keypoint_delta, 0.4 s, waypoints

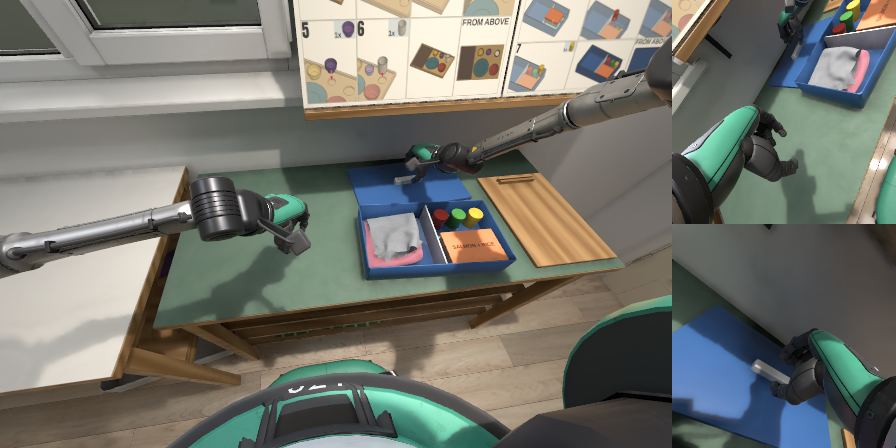R 235 494 556, -4 97 23, -18 -23 96, 36, tips 15 21 124, 21 73 126, 4 73 125, -12 73 122, -28 75 109. L -81 422 271, -1 100 0, -45 -1 -89, 25, tips 15 -19 124, 15 -75 126, 6 -44 74, -10 -40 66, -21 -39 59. Base. Head -8 49. Camera 568, 1 81 59, 100 -1 0

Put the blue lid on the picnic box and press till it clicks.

R500498500499500505501502496t500500500i500500500m500500500r500500500l500501500 L500498500502500505498500497t500500500i500500500m500500500r500500500l500500500 B500500500 E499499
